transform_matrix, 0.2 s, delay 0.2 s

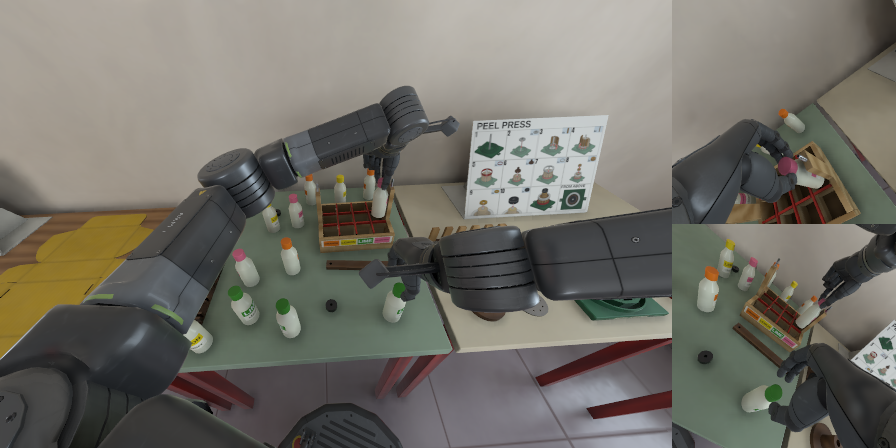R 358 3 138, 0 0 -100, 91 42 0, 36, tips 15 21 124, 24 72 125, 6 73 125, -10 40 66, -21 39 59. L 618 100 184, -1 0 -100, -91 -42 0, 17, tips 15 -29 124, 23 -62 125, 6 -61 126, -10 -43 56, -22 -42 51. Base. Camera 102 30 514, 67 27 -69, 35 -94 -2
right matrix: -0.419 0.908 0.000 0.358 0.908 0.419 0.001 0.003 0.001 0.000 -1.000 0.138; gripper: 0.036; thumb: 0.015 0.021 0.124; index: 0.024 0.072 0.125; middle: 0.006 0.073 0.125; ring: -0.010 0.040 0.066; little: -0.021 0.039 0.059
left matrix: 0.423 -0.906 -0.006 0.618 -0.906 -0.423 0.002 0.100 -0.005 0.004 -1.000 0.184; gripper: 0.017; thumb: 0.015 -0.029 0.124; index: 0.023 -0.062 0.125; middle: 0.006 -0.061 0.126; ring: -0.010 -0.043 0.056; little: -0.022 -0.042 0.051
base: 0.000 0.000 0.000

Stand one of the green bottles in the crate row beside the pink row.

right matrix: -0.427 0.904 -0.001 0.359 0.904 0.427 0.001 0.002 0.002 -0.001 -1.000 0.114; gripper: 0.026; thumb: 0.015 0.025 0.124; index: 0.024 0.067 0.125; middle: 0.006 0.066 0.125; ring: -0.010 0.041 0.066
left matrix: 0.419 -0.908 0.015 0.616 -0.908 -0.419 -0.004 0.101 0.009 -0.012 -1.000 0.158; gripper: 0.003; thumb: 0.016 -0.041 0.121; index: 0.022 -0.056 0.123; middle: 0.006 -0.056 0.124; ring: -0.010 -0.044 0.055; little: -0.021 -0.042 0.051
